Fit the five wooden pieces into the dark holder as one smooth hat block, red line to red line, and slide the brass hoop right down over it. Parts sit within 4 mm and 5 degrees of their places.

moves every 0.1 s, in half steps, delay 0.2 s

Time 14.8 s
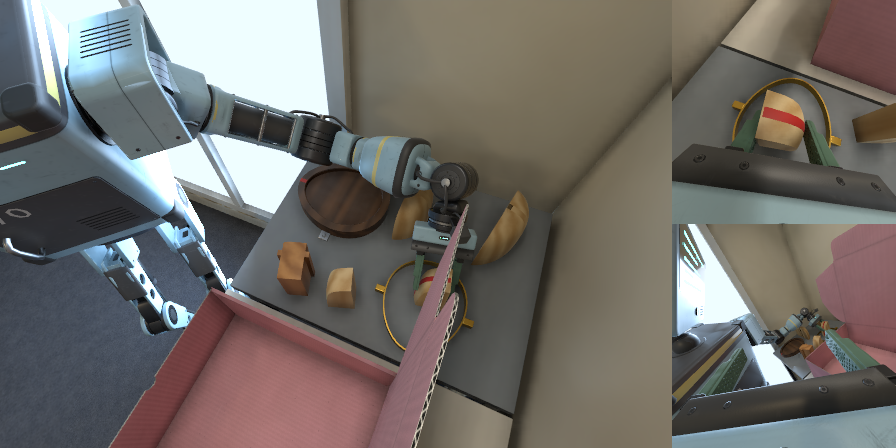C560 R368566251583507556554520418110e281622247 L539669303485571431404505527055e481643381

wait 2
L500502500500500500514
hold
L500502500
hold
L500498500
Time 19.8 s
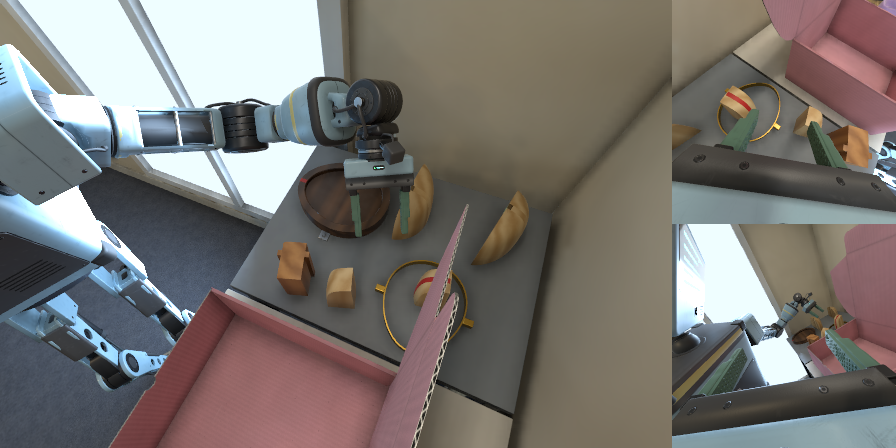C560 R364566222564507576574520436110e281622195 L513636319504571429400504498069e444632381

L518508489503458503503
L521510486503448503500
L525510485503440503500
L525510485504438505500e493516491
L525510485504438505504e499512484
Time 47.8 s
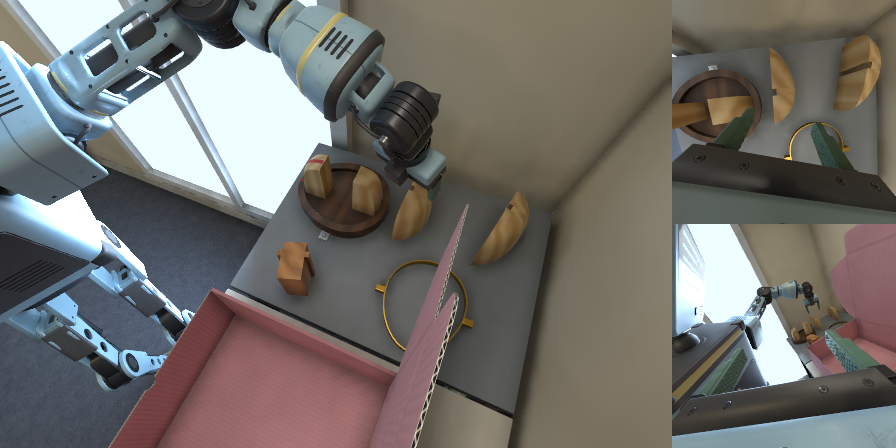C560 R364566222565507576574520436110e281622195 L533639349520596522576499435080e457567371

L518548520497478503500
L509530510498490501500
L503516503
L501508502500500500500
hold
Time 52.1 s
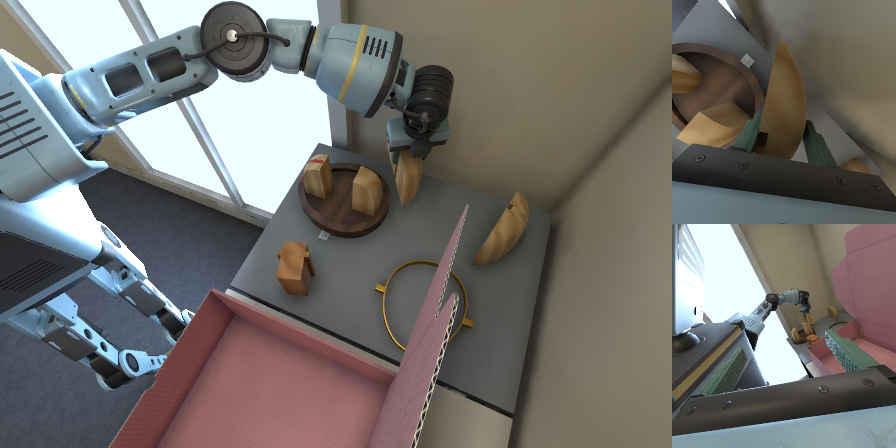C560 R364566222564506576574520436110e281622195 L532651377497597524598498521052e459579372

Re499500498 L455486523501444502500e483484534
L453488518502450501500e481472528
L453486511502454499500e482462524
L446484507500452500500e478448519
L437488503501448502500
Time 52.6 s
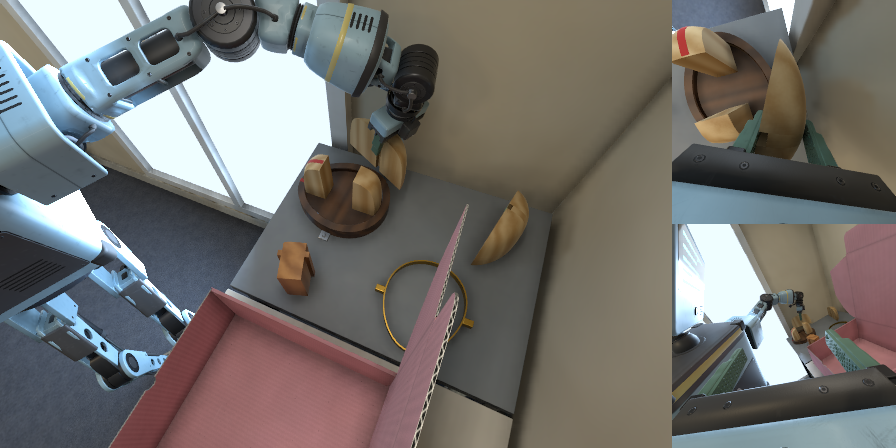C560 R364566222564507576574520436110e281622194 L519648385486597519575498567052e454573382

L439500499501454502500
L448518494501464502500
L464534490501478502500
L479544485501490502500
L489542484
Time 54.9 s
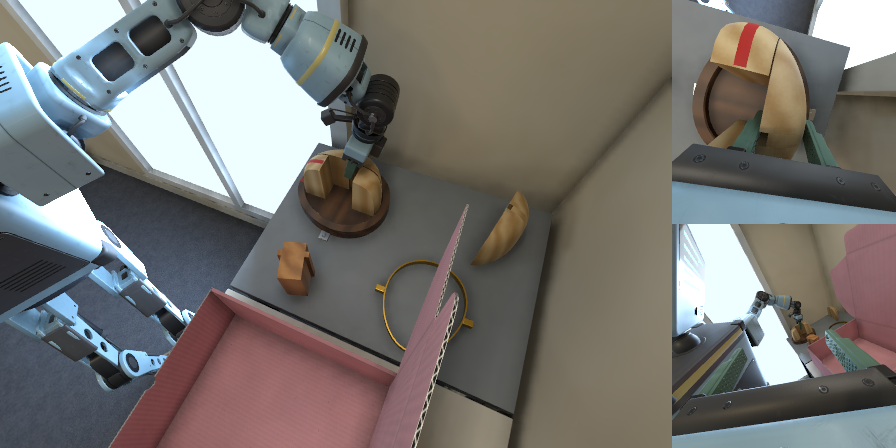C560 R364566222564507576574520436110e281622194 L504663382481597512542497591052e451568384

hold
L500498500
hold
hold
hold
L500500500500500500513
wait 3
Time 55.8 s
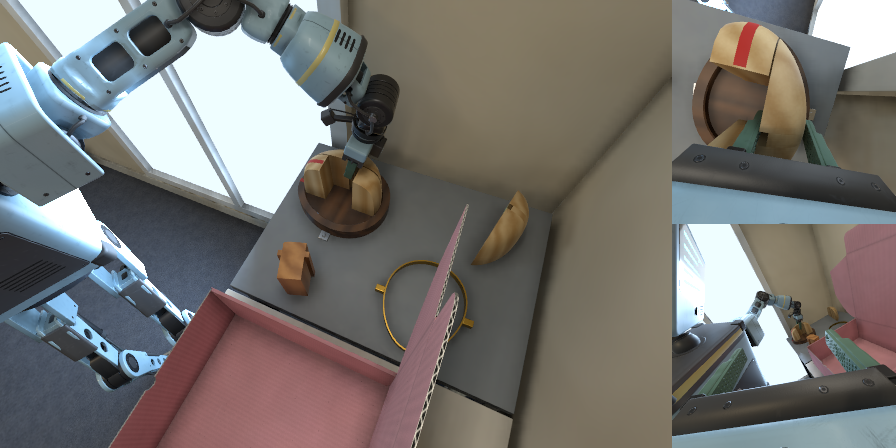C560 R364566222564507576574520436110e281622194 L504663382481597512542497591058e451568384

hold
L500498500
L500490500
L500472500
L499452498
L499432496
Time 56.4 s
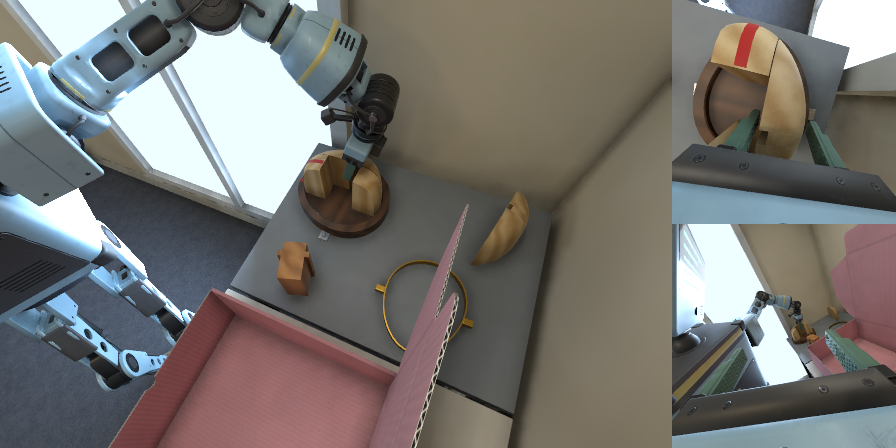C560 R364566222564507576574520436110e281622194 L504661382480597512542497591065e450566384

L499422496501500502500
L498424494499502502500
L498434494499502502500
L498454494499502504500
L498472494
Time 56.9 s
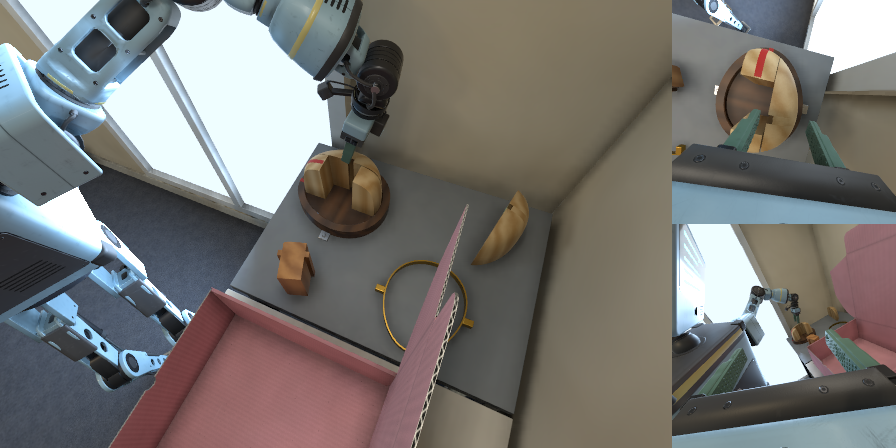C560 R364566222564506576574520436110e281622194 L503642381480597511543498590065e446555383

L497488497499500502500
hold
hold
hold
hold
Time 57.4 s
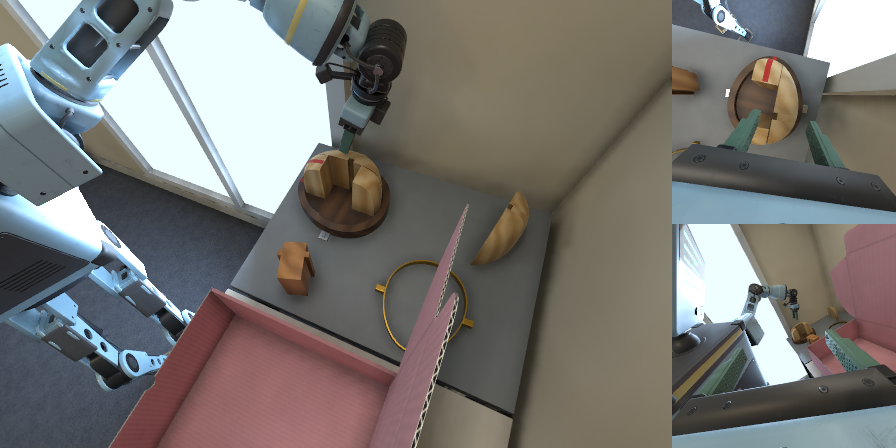C560 R364566222564506576574520436110e281622194 L502637380478597511543500590065e445553382

L505500496500504500500
L510500493500512500500
L517500485500522500500
L521502479500532500500e512516497
L530502473498542499500e515520494
L537500469498548499500
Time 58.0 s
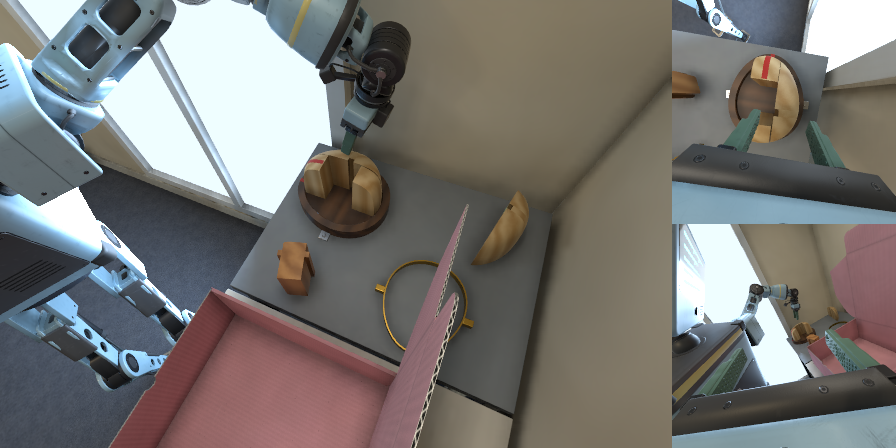C560 R364566222564507576574520436110e281622195 L505637377479597514554500584065e447556381

L538500466500550500500
L538498464500550500500
L533502470500544500500
L526500476499536498500
L518500484498526499500
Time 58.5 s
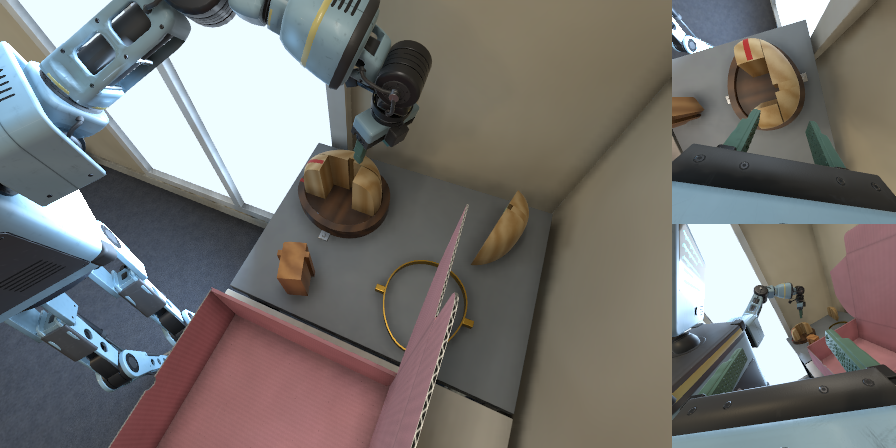C560 R364566222565507576574520436110e281622194 L515637368487597522586500551065e453561376

L512500490498516501500
hold
L501500498
hold
hold
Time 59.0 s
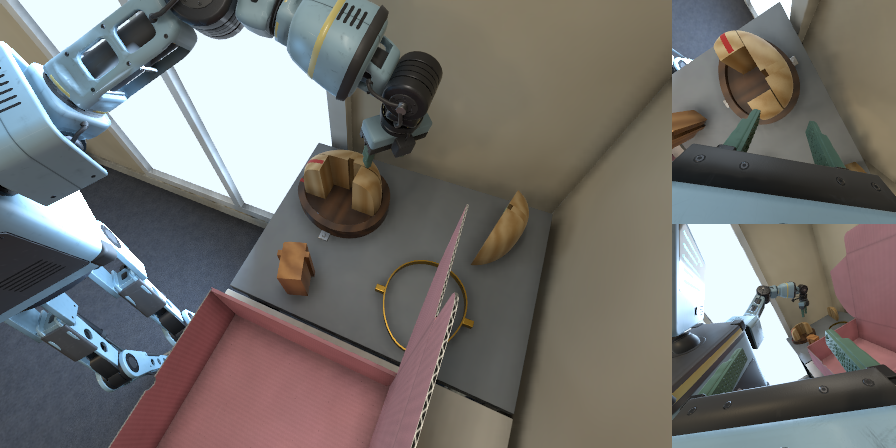C560 R364566222564507576574520436110e281622194 L519637365491597523593500536065e454562374

hold
B499502499
B498507496
B497512493
B495516490
B494520487
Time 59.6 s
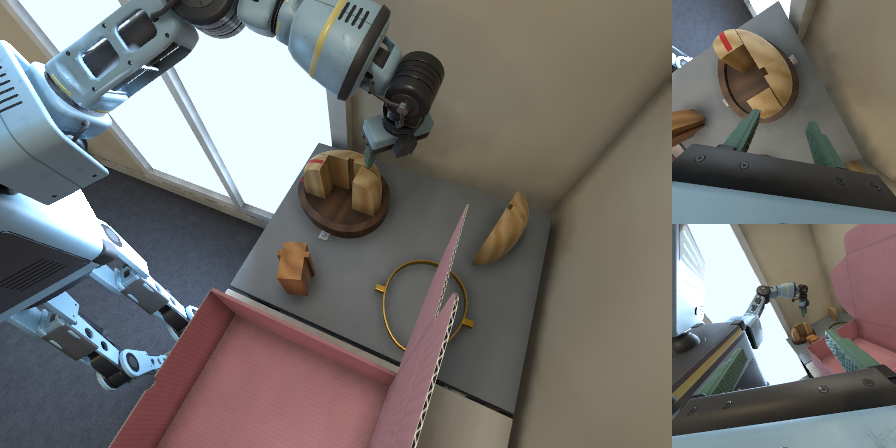C560 R364566223565506575573520435110e281622197 L521637364491597523594500535065e456562375

B493524485
B492528483
B491531481
B491533480
B490535479
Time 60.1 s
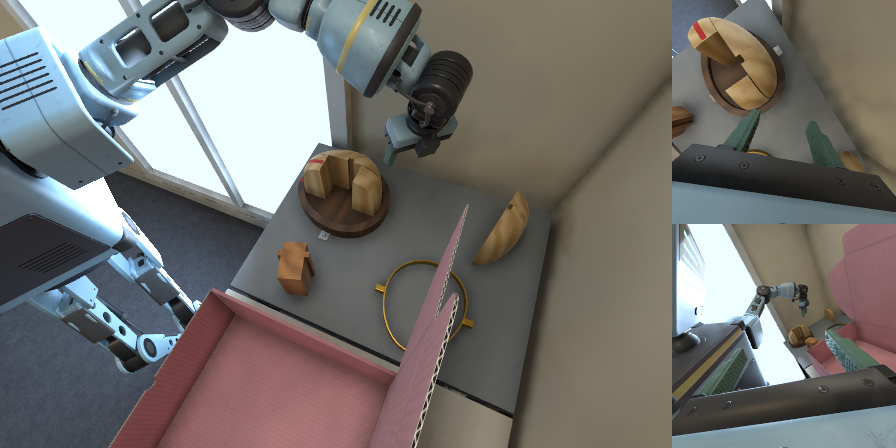C560 R368566232570506571569520431110e283622211 L533637364493597524596500529065e469562378

B490536478
B490537477
B490537477
B490536477
B490535478
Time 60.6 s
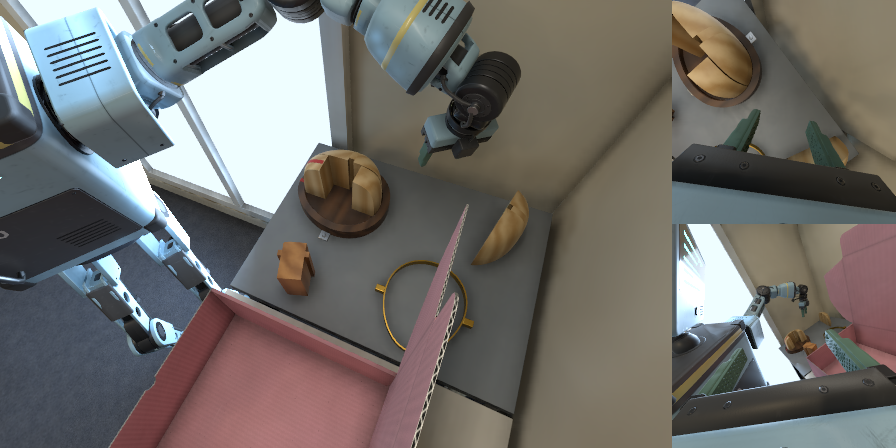C560 R374566245576506565563520425110e288622231 L550637362495597524598500521065e487562381

B490533480
B491531481
B492528483
B493524485
B494520487
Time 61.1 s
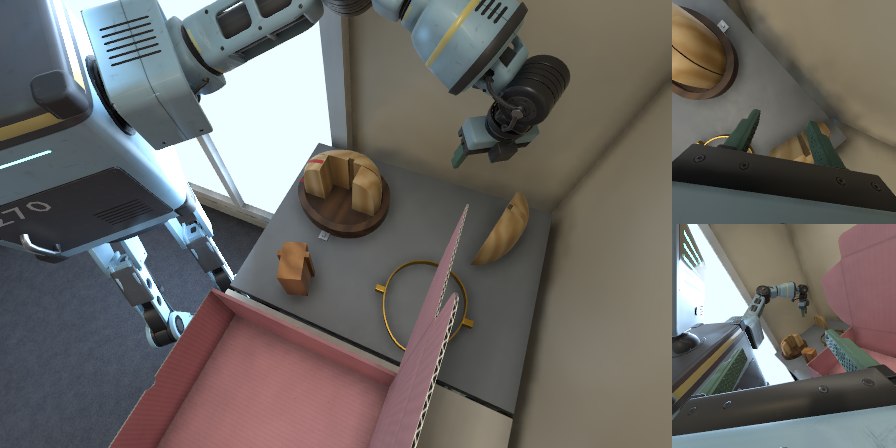C560 R381566256580507559557520420110e294622248 L565637359496597525599500513065e504562383

B495516489
B496512492
B498508496
hold
hold
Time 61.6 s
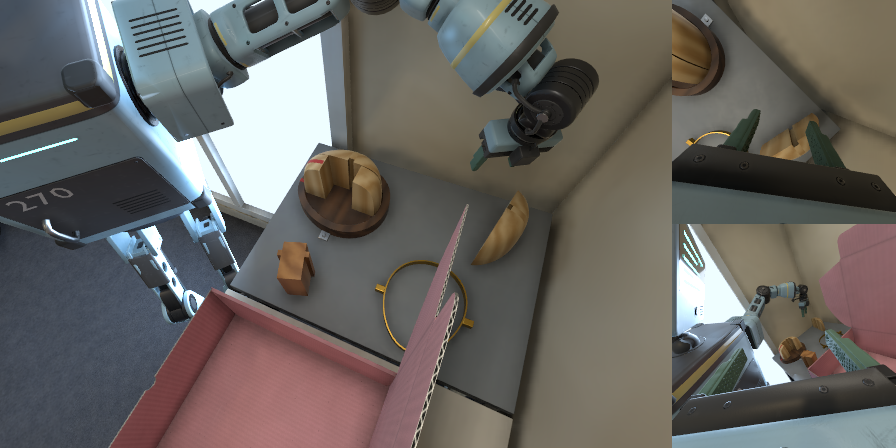C560 R384566261582507556554520418110e297622256 L572637357497597525600500509065e512562383

hold
hold
hold
hold
hold
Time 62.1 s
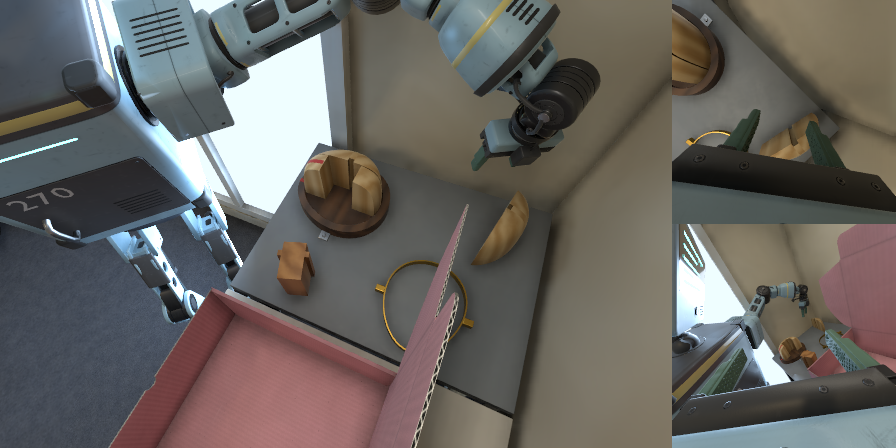C560 R384566260582506556554520418110e297622256 L572637357497597525600500510065e512562383

hold
L503502495500506500500
L507506490500512500504
L515514481500522500500
L523518471499532498505
L529524463499542498500
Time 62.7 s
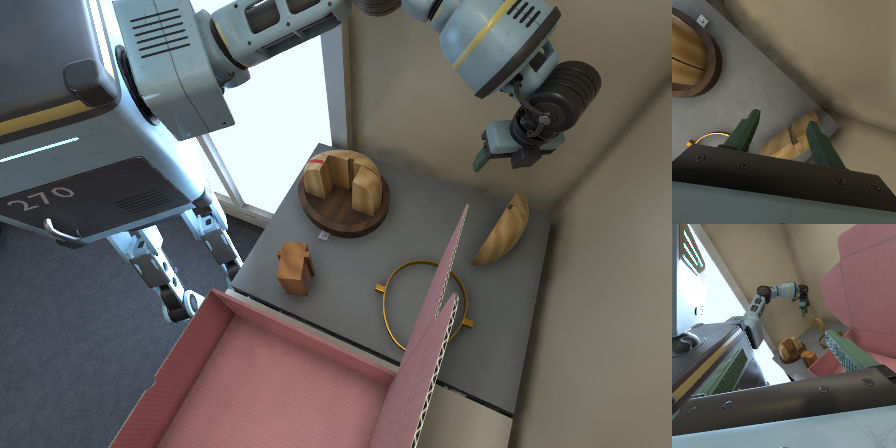C560 R384566260582507556554520418110e297622256 L573638355499597525600500503069e512563381

L534526457499548496504
L534528453499550496500
L534526453499550498504
L530524458499546498500
L526520466499538498500
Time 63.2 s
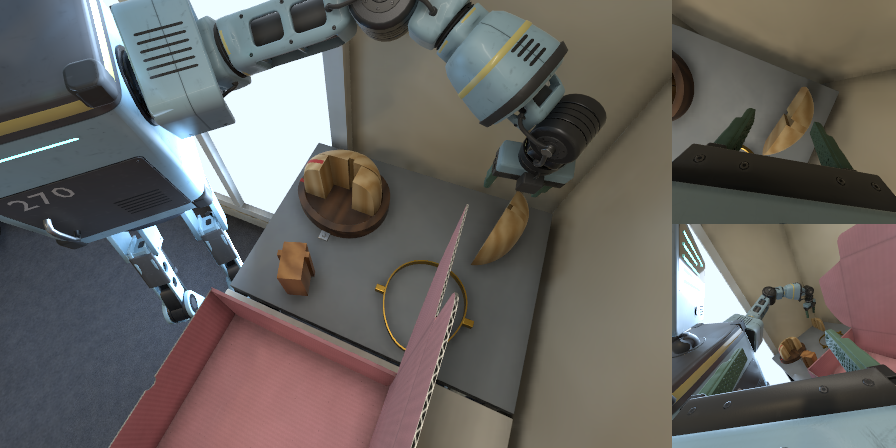C560 R384566260582507556554520418110e297622256 L581645343511596524592499461082e515570371

L518512476499524498500
L511508487499514498500
hold
L501502498
L500500500498502501500
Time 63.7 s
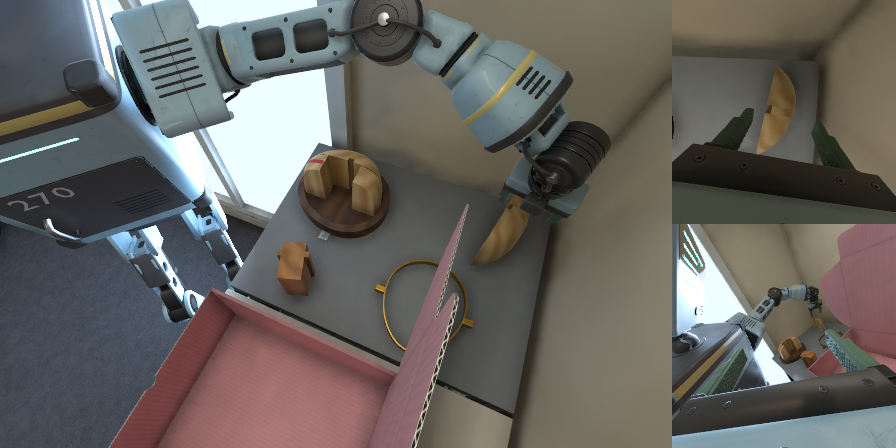C560 R384566260582507556554520418110e297622256 L586649336518596520578498438082e515573366

L500500500
L500500500500500500500
hold
hold
hold
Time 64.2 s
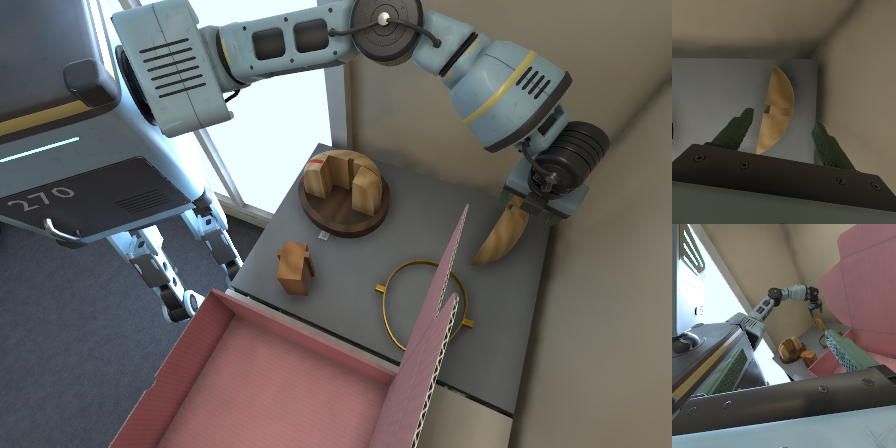C560 R384566260582507556554520418110e297622256 L586649335519596520578498437082e515573366

L499510502
L497520503
L498538507500498500500
L500552508
L502558508
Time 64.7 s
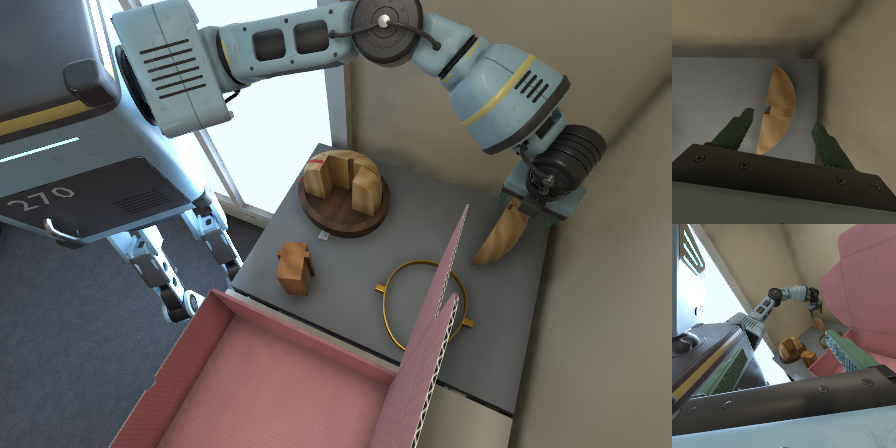C560 R384566260582507556554520418110e297622256 L586652336519596520578498437082e516574366

L502556508
L502546508499500498500
L504532505
L502520501
L502512499
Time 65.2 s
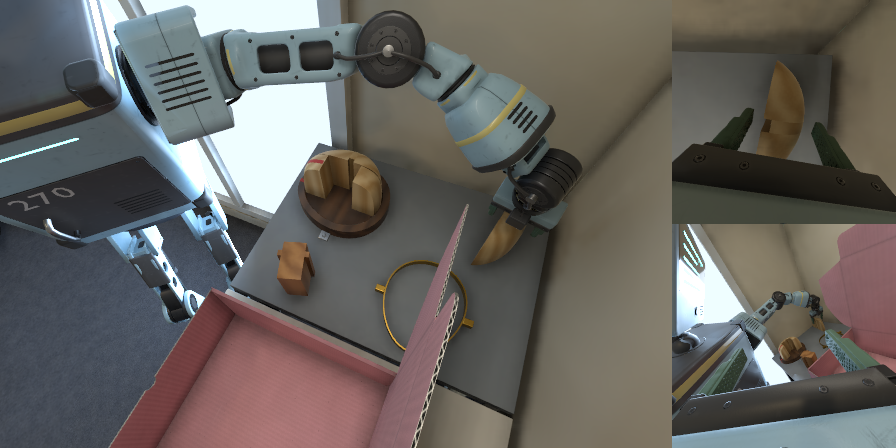C560 R384566260582507556554520418110e297622256 L586667338519596520578497438082e516581363

L500506500
hold
hold
L501500502500500500484
hold
